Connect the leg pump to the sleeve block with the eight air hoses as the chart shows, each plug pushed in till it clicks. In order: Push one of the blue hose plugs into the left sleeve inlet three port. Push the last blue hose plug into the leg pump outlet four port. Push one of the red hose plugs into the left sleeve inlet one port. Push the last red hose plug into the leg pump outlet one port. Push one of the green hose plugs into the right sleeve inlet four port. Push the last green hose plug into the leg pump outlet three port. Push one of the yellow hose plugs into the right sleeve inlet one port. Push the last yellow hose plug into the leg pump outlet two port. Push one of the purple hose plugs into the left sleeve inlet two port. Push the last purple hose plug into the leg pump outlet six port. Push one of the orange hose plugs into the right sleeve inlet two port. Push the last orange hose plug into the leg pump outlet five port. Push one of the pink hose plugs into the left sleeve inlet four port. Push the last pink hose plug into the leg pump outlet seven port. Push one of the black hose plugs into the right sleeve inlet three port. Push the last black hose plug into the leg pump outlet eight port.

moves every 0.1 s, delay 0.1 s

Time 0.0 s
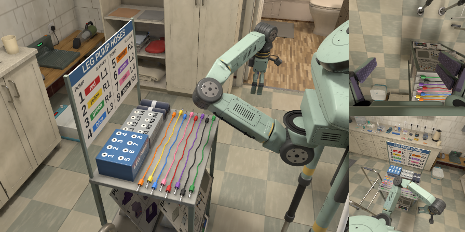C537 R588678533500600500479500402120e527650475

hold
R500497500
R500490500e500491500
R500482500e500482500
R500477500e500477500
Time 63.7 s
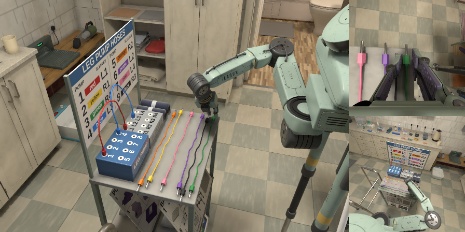C537 R541705521532585542593479471022e604637528

R502509499
R501505500
R501504500
hold
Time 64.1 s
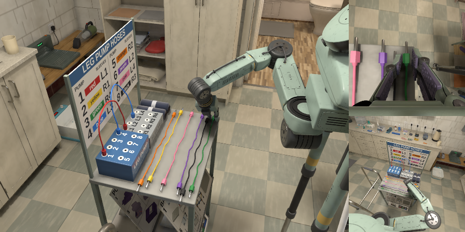C537 R542709521532585542593479471022e604639529

hold
R500501500500500500490
hold
hold
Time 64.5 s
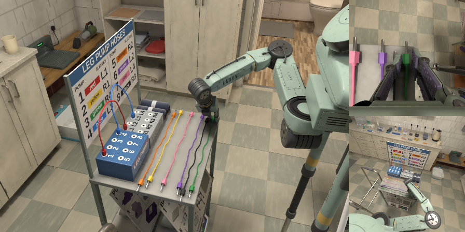C537 R542710521532585543593479471020e604639529

hold
hold
hold
R500500500500500500495
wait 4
R500496500499501501490
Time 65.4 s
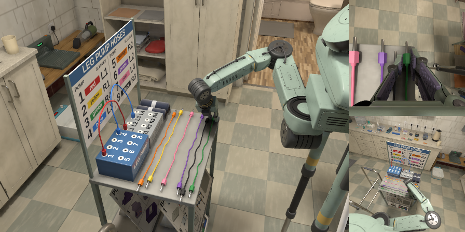C537 R542710521532585543593479471016e604639529

R501491501498502503500
R501484503496503505500e516494497
R501477505495505507500e521492496
R499472505494507509500
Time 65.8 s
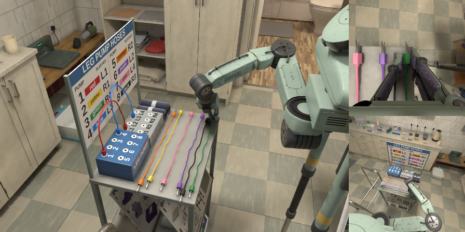C537 R542706521529587539593482469015e608638528

R497470505493508510500
R494470504492509511500
R491470503491510512500
R489472502491510512500e513500498
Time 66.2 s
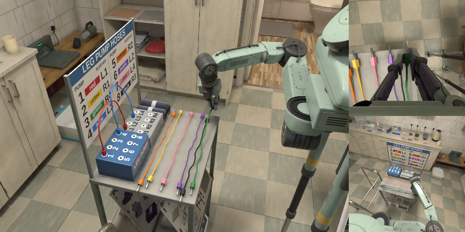C537 R541693523519595526591493459015e617637527

R488472502491510513500e512500498
R488472501491510513500e510504500
R488472501491510513500e509506501
R487475501491510513500e507504500
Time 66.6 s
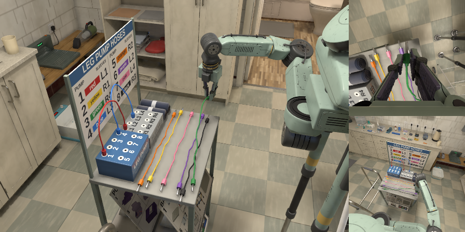C537 R536680524503599512584504446015e622638526

R486479500491510513500e506506501
R482485499491510513500e505508502
R479491498491510513500
R475498496491509513500
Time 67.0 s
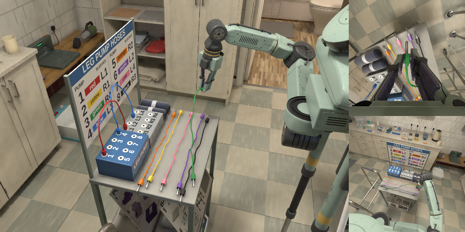C537 R529671524484599499573511433015e624640527

R472502495491509513500
R472504494491510513500e499517505
R472505494491510514500e501517504
R472505494491510514500
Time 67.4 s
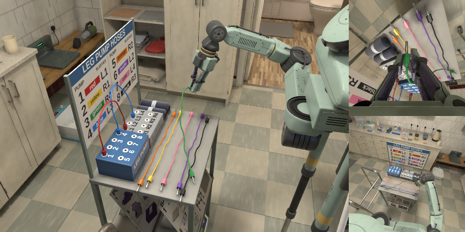C537 R518671522465593490560514421015e623647529

R472506494491510514500
R472506494491510513500
R472506493491510513500
R472506493491510513500e499521503
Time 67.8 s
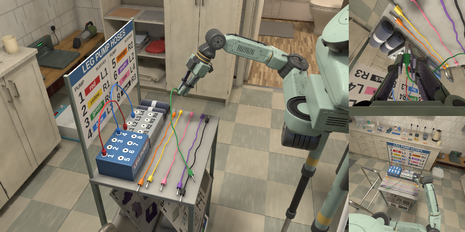C537 R505673520446582485545513412015e623656531

R471507493491510514500e500520502
R472509493491510514500e500521501
R473513494491510513500
R473516495492509512500
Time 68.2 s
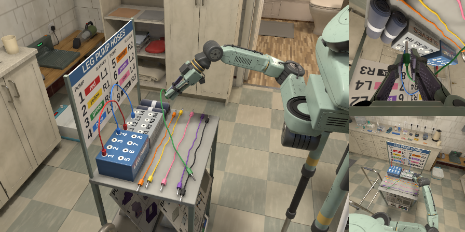C537 R493676517428568484528508404015e622665532

R473517495493508512500
R476517494494507509500
R480514496496505506500
R485510497
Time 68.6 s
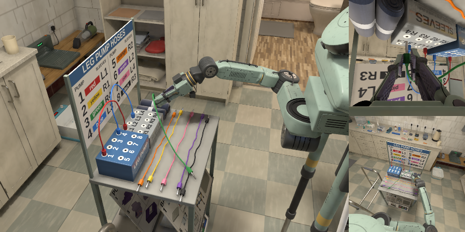C537 R481683515416553487516500401015e619676533

R490506498500501502500
R495502499
hold
hold
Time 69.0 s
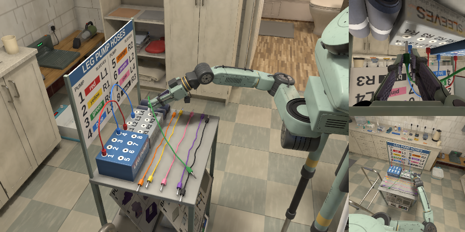C537 R476686514414550488513500401015e616678533

hold
R501503501
R501506501499500501500
R500508500
R500509500500500498500
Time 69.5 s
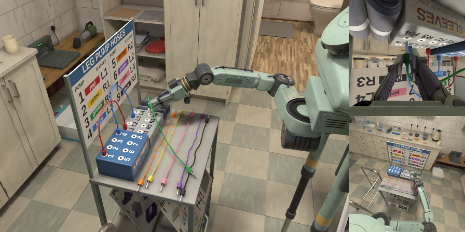C537 R477687514414550488513499401015e616680533

R500507500502500492500
R500504500502500487500
R500501500502500483500
R500499500503500481500e476462501
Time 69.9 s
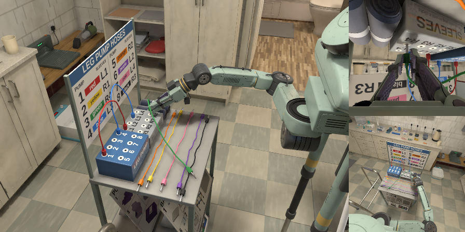C537 R476690514420558489513499401015e613676534

R499499499503500481500
R499500499503500481500
R500500500503500481500e468467493
R500501500503500480500
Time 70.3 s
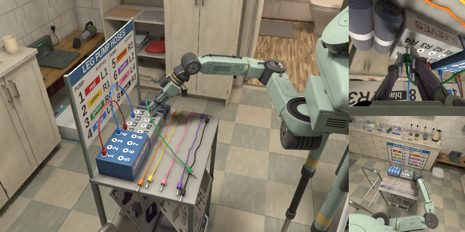C537 R476690514439579491513499401014e601661533

R499501500503500480500
R499502500503500481500
R499505500502500484500
R500509500502500489500
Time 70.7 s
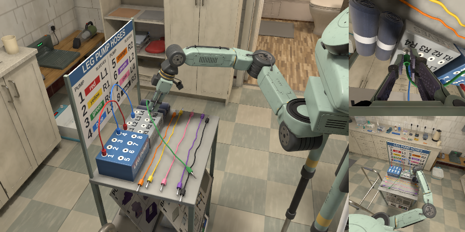C537 R476689514463593494514499401014e586649529

R500515500501500493500e489497496
R500517500
R500520500
R499520501
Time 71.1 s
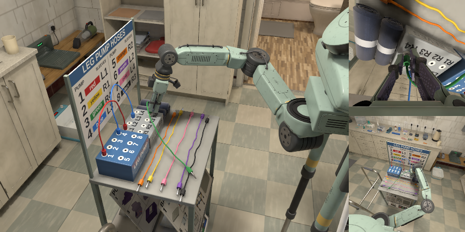C537 R476691514472596496513500401014e581647527

R499513500
hold
hold
hold
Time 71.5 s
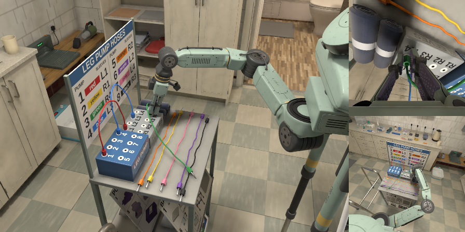C537 R476694514473596496513500401014e581648528

R499506500
R499502500500500499510
R499501500500500499508
hold
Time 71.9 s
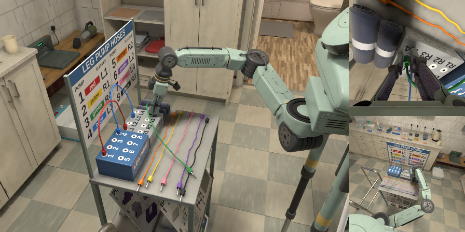C537 R476694514473596496513499401014e581648527

hold
R500499500
R503497501
R506495501
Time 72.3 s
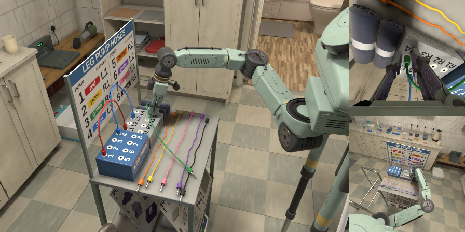C537 R476694514474596496513499401022e580648527

R511491501499501500500
R516488500498502499500
R520484498497504496500e512489500
R521482495495506494500e509487498
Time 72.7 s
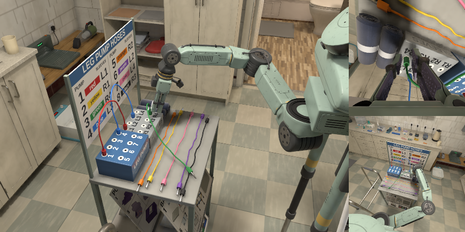C537 R480690514474596495512498401022e584647528

R521482491492508493500e506489498
R521485487491510491500e504492498
R520488481490511490500e503493498
R519493475490511491500e502494498
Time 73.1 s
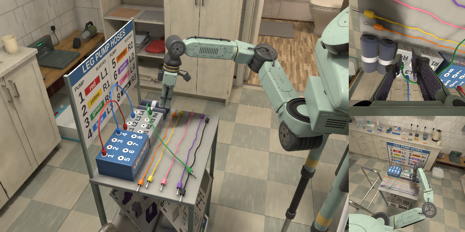C537 R489682510483598488499487401022e588642527

R518499468491510491500e503496499
R519503462491509491500e502498500
R518506458491509491500e503500501
R518508457491510492500e502502501
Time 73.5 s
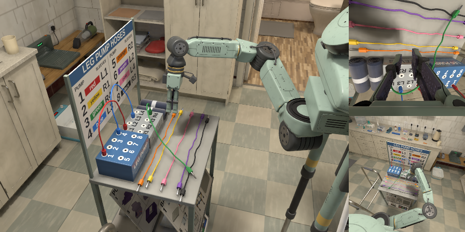C537 R498681497493597476482475405022e589640527

R518509456491510492500e500511504
R518509455491509492500e497519506
R519509454491509491500e498515505
R519510455491509491500e500509503
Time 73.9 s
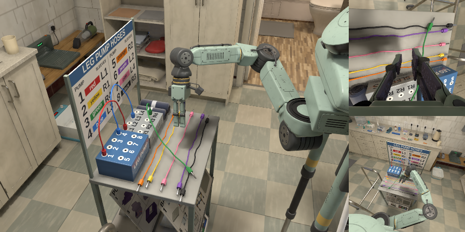C537 R505685477499593464465466413022e590644528

R519509455490510492500e502506502
R518509455490510492500e500505501
R516511459491509492500e500506502
R514513464492508493500e499507502
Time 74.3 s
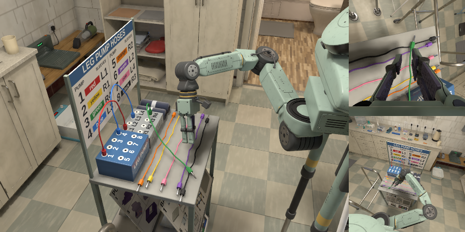C537 R513689458505588452448461424022e590646529

R508517474493508494500
R502520483494507495500
R498521492495505496500
R496521499496503497500
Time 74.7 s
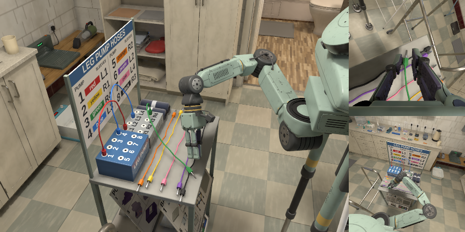C537 R517696446507582443436460435022e589650530

R495515502497502498500
R496510501
R498505500500501500500
hold
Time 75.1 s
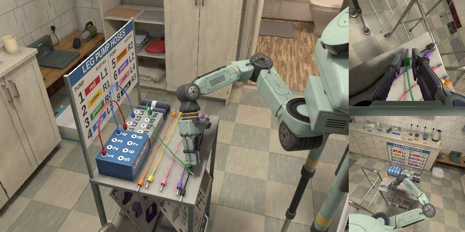C537 R515703445508579439433459439022e587655531

hold
R498502500e498498499
R496505500499500500500e497500499
R494508500
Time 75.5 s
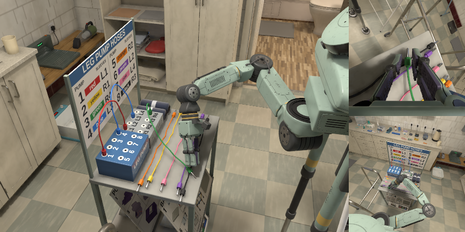C537 R515703445507579439432459439022e587655531

R493510499
R494509499
R496508499
R498505500
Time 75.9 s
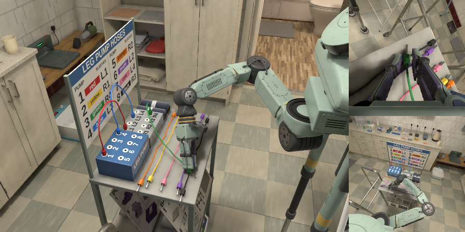C537 R512707445507578438432459439022e585657530

R498503500
hold
hold
R500500500500500500490
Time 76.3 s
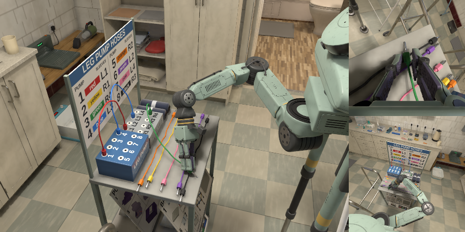C537 R511709445507578438432459439022e584658530

hold
hold
hold
hold
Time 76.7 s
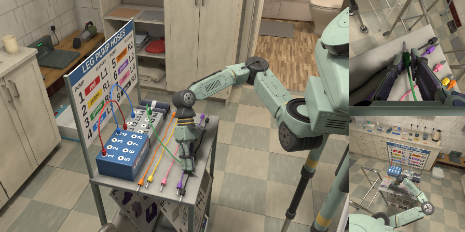C537 R511709445507578438432459439017e584658530

R500500500500500500494
hold
hold
R501496500501500500490
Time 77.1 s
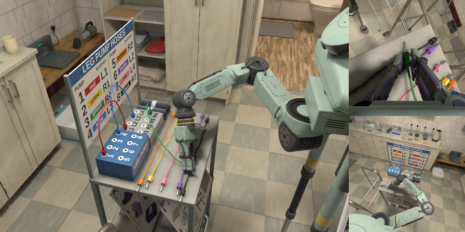C537 R511709445507578438432458439016e584658530

R502491499502500501500
R502483499504500503500
R501477499506500505500
R498471499508500506500e503469493
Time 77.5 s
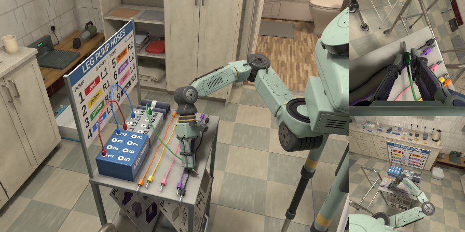C537 R512703445504581442433459438016e585654530

R494467500510499508500e501465490
R487464502512499509500e494476491
R482465503513499510500e486489493
R478466504514499511500e480494492
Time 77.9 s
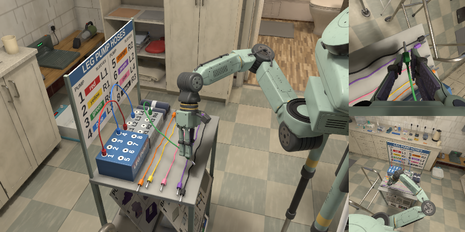C537 R508689445495590456439462430016e585642526

R475467504515500512500e477495491
R474473505515500512500e475496489
R471478505515500512500e478492488
R468484506515499512500e476495487
